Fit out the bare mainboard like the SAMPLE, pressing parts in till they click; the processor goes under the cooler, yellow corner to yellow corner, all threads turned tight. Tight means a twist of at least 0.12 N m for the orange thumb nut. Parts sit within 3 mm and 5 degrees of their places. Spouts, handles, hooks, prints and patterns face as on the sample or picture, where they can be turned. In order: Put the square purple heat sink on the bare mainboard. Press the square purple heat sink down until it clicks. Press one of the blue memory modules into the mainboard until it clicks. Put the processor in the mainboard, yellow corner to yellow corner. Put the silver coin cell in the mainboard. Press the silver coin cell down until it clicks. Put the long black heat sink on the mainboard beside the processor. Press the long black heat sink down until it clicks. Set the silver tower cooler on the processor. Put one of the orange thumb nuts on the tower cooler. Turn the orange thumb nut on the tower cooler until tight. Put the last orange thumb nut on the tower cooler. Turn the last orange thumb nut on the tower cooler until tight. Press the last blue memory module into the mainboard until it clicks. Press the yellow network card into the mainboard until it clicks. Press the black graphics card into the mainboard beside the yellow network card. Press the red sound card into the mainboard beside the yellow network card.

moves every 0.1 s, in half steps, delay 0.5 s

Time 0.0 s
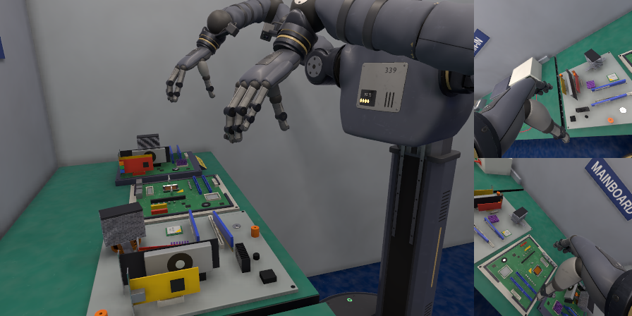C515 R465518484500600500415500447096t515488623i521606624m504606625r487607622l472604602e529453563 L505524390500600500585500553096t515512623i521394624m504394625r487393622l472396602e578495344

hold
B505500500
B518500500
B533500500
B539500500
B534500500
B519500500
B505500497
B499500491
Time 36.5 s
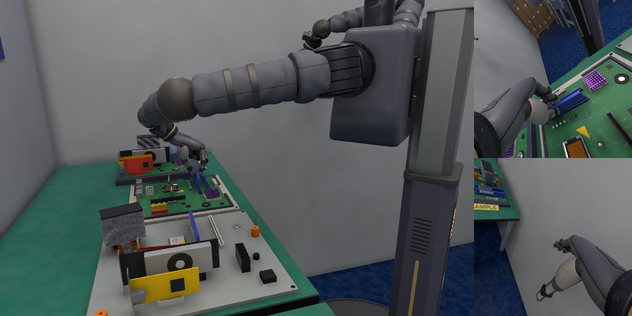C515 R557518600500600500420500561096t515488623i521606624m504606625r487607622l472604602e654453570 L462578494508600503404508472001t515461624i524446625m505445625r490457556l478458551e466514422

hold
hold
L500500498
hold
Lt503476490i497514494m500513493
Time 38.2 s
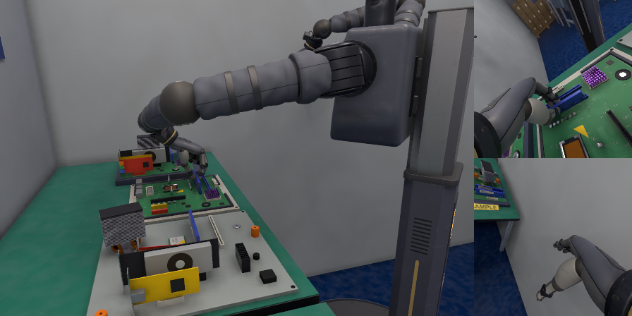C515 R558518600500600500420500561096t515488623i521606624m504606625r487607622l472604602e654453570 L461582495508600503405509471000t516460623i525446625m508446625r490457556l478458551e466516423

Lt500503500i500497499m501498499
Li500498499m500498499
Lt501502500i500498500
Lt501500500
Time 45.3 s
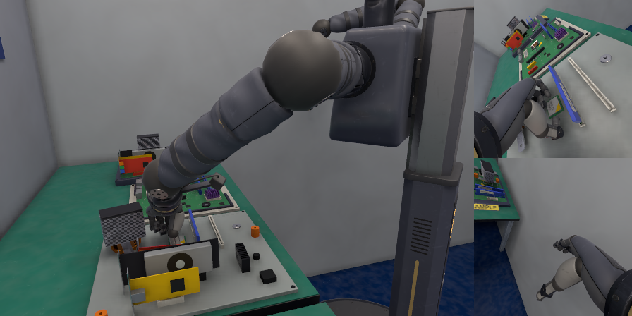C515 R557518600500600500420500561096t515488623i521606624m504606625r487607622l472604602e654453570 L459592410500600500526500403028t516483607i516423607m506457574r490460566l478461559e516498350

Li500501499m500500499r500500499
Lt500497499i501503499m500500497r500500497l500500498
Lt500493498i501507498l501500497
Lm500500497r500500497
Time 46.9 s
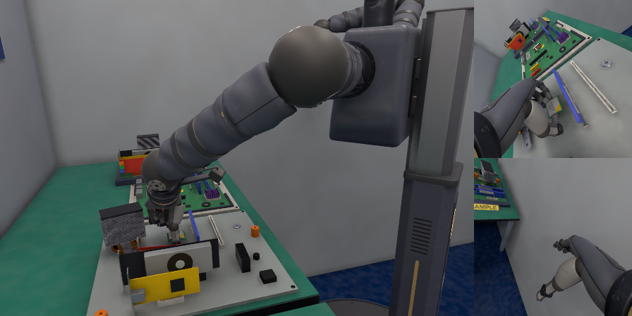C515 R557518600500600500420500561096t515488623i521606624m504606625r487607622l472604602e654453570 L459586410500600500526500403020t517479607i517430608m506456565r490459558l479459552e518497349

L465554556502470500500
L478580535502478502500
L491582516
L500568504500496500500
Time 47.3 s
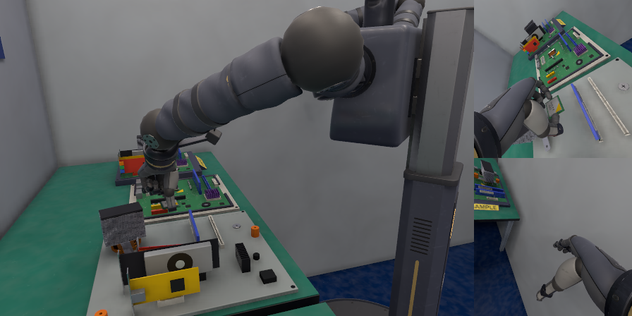C515 R558518600500600500420500561096t515488623i521606624m504606625r487607622l472604602e654453570 L455570417499600500539500408021t517479607i517430608m506455563r490459557l478458551e521493349

L502548500
L500530500
hold
hold
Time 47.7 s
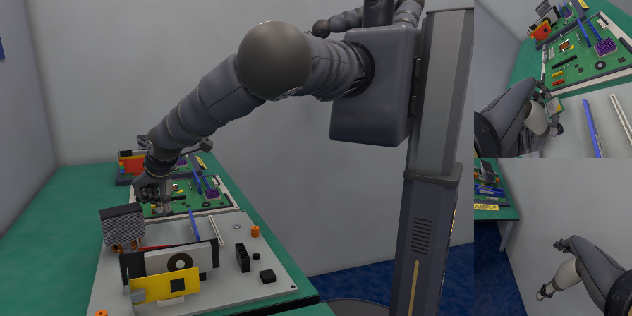C515 R557518601500600500420500561096t515488623i521606624m504606625r487607622l472604602e654453570 L449583427500600500556500417021t517479607i517430608m506455563r490458556l478458551e508495354

hold
L500502498
hold
hold
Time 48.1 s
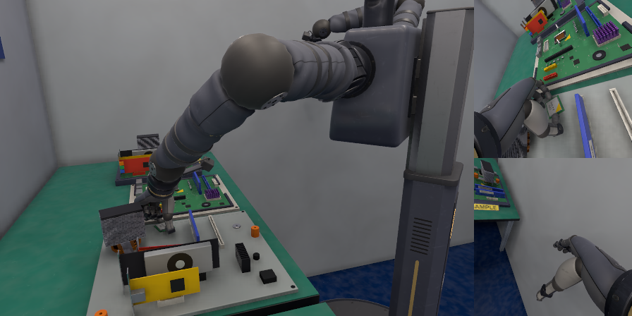C515 R557518600500600500420500561096t515488623i521606624m504606625r487607622l472604602e654453570 L449592428500600500557500418021t517479607i517430608m506455563r490458556l478458551e503498357

hold
Lt500497499i501504499
L500500500t500499500i500501500
Lt500502500i500498500
Lt499503500i499497500
Lt499505500i499495500
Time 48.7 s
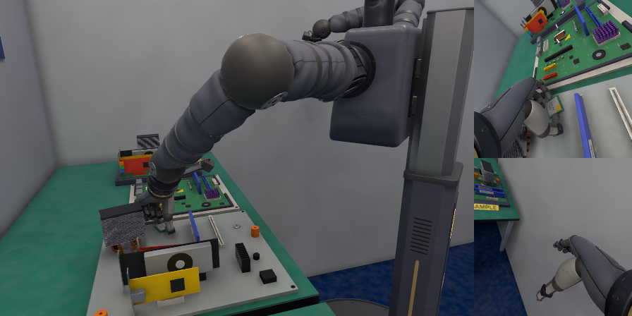C515 R557518600500600500420500561096t515488623i521606624m504606625r487607622l472604602e654453570 L449592428500600500557500418021t517479607i517430608m506455563r490458556l478458551e503498357

hold
Lt500502500i500496500
hold
Li500498500
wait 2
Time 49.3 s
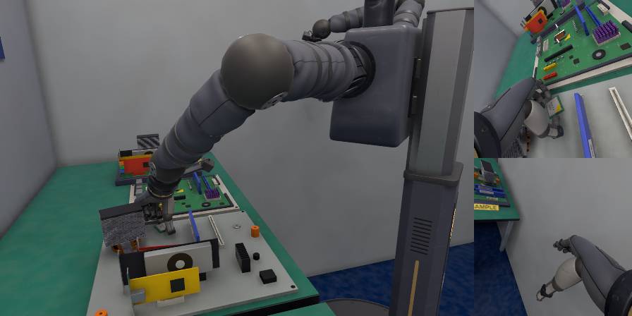C515 R557518600500600500420500561096t515488623i521606624m504606625r487607622l472604602e654453570 L449592428500600500557500418027t516483607i516426608m506455563r490458556l478458551e503498357

hold
L500478500i500498500m500501505r500500503l501502502
L500460500m500502507r500501504l500501503
L500470500i499500500m500501509r500502507l500502506
Li500501500m500500506r500501505
Li500501500m500499504r500501504l500500503
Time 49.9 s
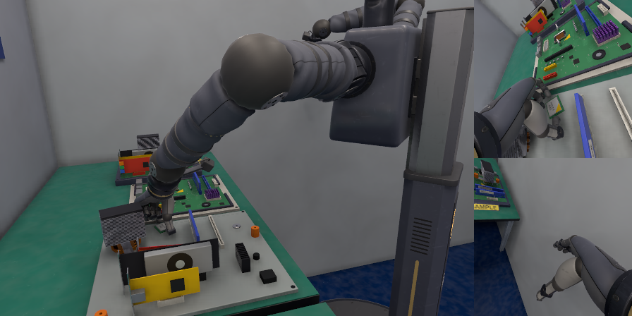C515 R557518600500600500420500561096t515488623i521606624m504606625r487607622l472604602e654453570 L449592428500600500557500418029t516484607i516423608m506455563r490458556l478458551e503498357

Lr500500502l501500502
L500500500r500500502
Lm500500501
L502486500l500500501
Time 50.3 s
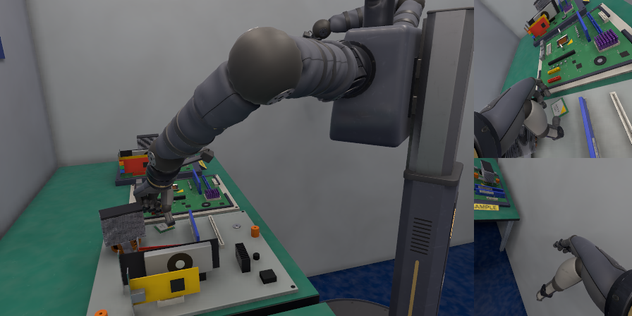C515 R558518600500600500420500561096t515488623i521606624m504606625r487607622l472604602e654453570 L449586427500600500557500418029t516484607i516422608m506457571r490460562l478461556e505497356

L500462500
L500448500500490500500
L502446500500470500500
L504456500500452500500e527500485
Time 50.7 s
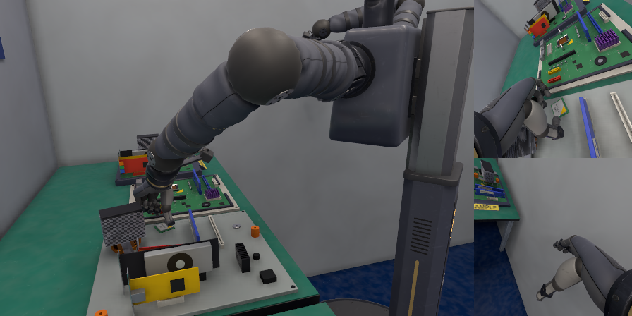C515 R557518600500600500420500561096t515488623i521606624m504606625r487607622l472604602e654453570 L448586428500600500557500418029t516484607i516422608m506456574r490460565l479461559e505497356

L502470500500442500500e517512491
L500484500500438500500e500514500
L502502498500434498500e488516503
L502512500500430500500
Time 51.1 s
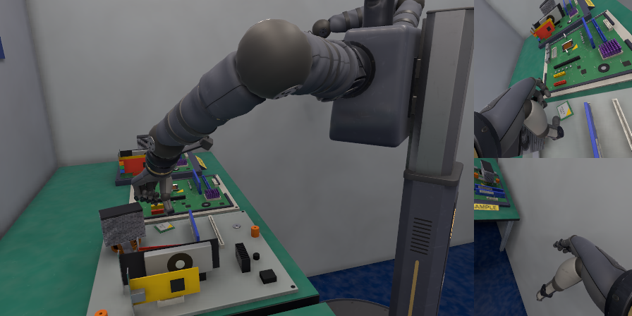C515 R557518600500600500420500561096t515488623i521606624m504606625r487607622l472604602e654453570 L449578428500600500562500422029t516484607i516422608m506456574r490460566l478461559e508495354

L500518500500428502500
L500520500500428500500
L502520500500428500500
L502524500500428500500
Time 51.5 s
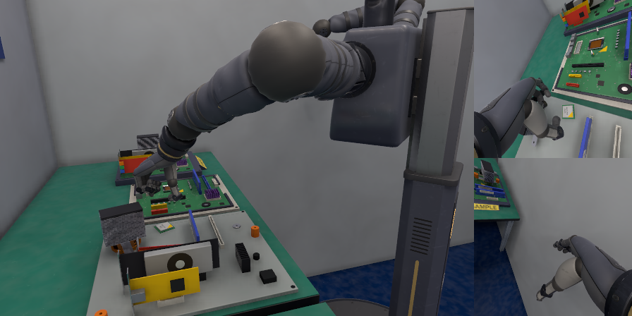C515 R557518600500600500420500561096t515488623i521606624m504606625r487607622l472604602e654453570 L449572427500600500590500456029t516484607i516422608m506456574r490460566l478461559e511496352

L502526500500428498500
L502530500500436498500
L500538500498462500500
L500538500
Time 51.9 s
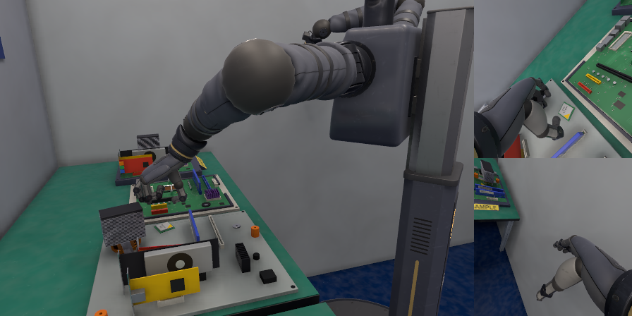C515 R557518600500600500420500561096t515488623i521606624m504606625r487607622l472604602e654453570 L449576427500600500600500509029t516484607i516422608m506456574r490460566l478461559e503500357

L502522500500498500500
L502506500
hold
hold
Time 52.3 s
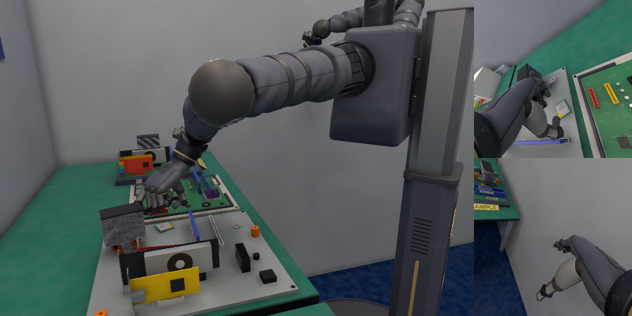C515 R557518601500600500420500561096t515488623i521606624m504606625r487607622l472604602e654453570 L450582427500600500584500555029t516484607i516422608m506456574r490460566l478461559e491506366

hold
hold
hold
L500514500
L498526500500498498500
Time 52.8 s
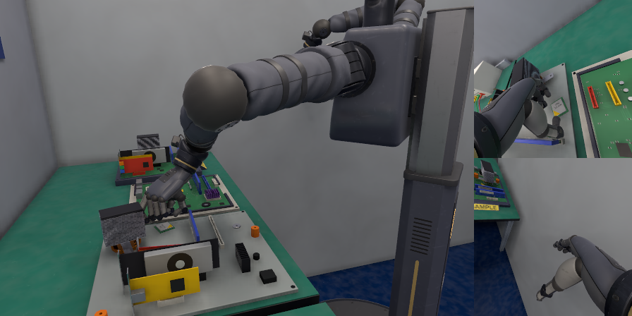C515 R557518600500600500420500561096t515488623i521606624m504606625r487607622l472604602e654453570 L450586427499600500582500557029t516484607i516422608m506456574r490460566l478461559e488508369

L498526500
L498520500
L500512500
hold
hold
